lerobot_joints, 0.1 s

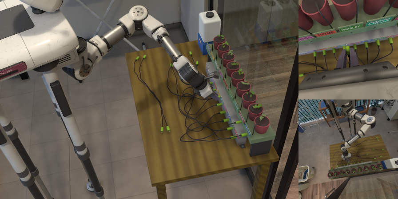R joints -18 101 105 109 -60 -65 -85, 755 -302 122, 54 -16 -82, -29 -96 0, 12. Torso joints 670. Base. Camera 37 -1233 1335, 27 64 -72, 88 -47 -10
{"j1.pos": -18.0, "j2.pos": 100.9, "j3.pos": 104.8, "j4.pos": 108.6, "j5.pos": -59.7, "j6.pos": -65.4, "j7.pos": -84.8, "grip.pos": 11, "t1.pos": 669.9, "forward.pos": 0.0, "left.pos": 0.0, "turn_left.pos": 0.0}

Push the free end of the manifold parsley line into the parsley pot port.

{"j1.pos": -15.8, "j2.pos": 99.8, "j3.pos": 105.1, "j4.pos": 104.8, "j5.pos": -59.7, "j6.pos": -63.6, "j7.pos": -82.2, "grip.pos": 0, "t1.pos": 670.4, "forward.pos": 0.2, "left.pos": -0.1, "turn_left.pos": 0.0}
